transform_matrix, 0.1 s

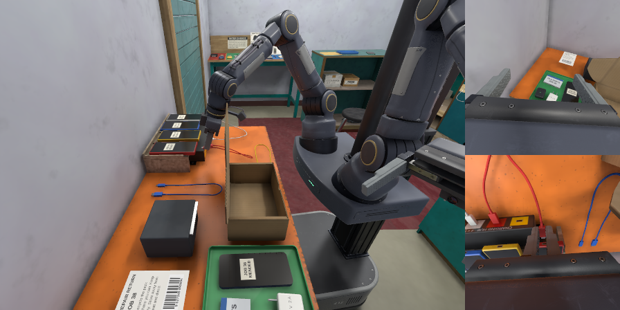R 548 -56 90, 29 -4 -96, 14 99 0, 11. L 303 474 277, 91 25 -33, 25 -97 -5, 110. Base. Camera 549 621 487, -11 -83 -55, -99 14 -1
right matrix: -0.948 0.138 0.286 0.548 0.132 0.990 -0.040 -0.056 -0.289 0.000 -0.957 0.090; gripper: 0.011
left matrix: 0.336 0.247 0.909 0.303 0.032 -0.968 0.250 0.474 0.941 -0.055 -0.333 0.277; gripper: 0.110
base: 0.000 0.000 0.000

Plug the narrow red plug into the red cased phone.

right matrix: -0.949 0.137 0.285 0.552 0.131 0.991 -0.040 -0.056 -0.288 0.000 -0.958 0.090; gripper: 0.000
left matrix: 0.336 0.247 0.909 0.303 0.032 -0.968 0.251 0.474 0.941 -0.055 -0.333 0.277
